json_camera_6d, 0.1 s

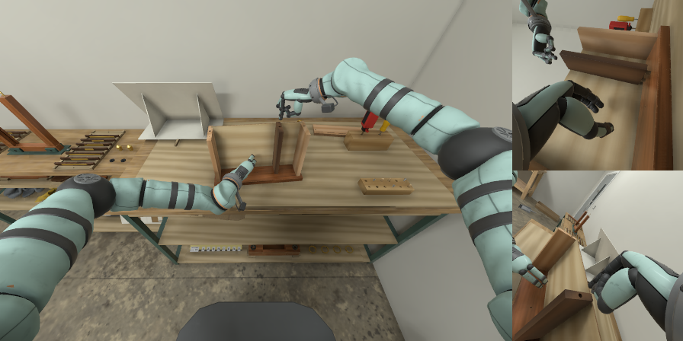R 82 -171 570, -32 57 75, -84 -55 6, 0, tips 18 37 67, 15 40 105, 5 37 62. L -32 -19 678, 1 -20 98, -62 77 16, 30, tips 13 -18 104, 18 -60 106, 4 -60 106. Base. Head 0 42. Camera 579, 0 -69 -73
{"right": {"position": [0.082, -0.171, 0.570], "rotation": [-0.447, 0.611, -0.653, -0.835, -0.546, 0.061], "gripper": 0.000, "thumb": [0.018, 0.037, 0.067], "index": [0.015, 0.040, 0.105], "middle": [0.005, 0.037, 0.062]}, "left": {"position": [-0.032, -0.019, 0.678], "rotation": [0.784, 0.611, 0.114, -0.621, 0.766, 0.164], "gripper": 0.030, "thumb": [0.013, -0.018, 0.104], "index": [0.018, -0.060, 0.106], "middle": [0.004, -0.060, 0.106]}, "base": [0.000, 0.000, 0.000], "head": [-0.001, 0.732]}

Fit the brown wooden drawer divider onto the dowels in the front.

{"right": {"position": [0.082, -0.161, 0.585], "rotation": [-0.459, 0.581, -0.672, -0.823, -0.562, 0.076], "gripper": 0.000, "thumb": [0.018, 0.037, 0.067], "index": [0.014, 0.040, 0.105], "middle": [0.005, 0.037, 0.062]}, "left": {"position": [-0.032, -0.019, 0.677], "rotation": [0.783, 0.611, 0.114, -0.621, 0.766, 0.164], "gripper": 0.029, "thumb": [0.012, -0.018, 0.105], "index": [0.018, -0.060, 0.106], "middle": [0.004, -0.061, 0.106]}, "base": [0.000, 0.000, 0.000], "head": [-0.001, 0.732]}
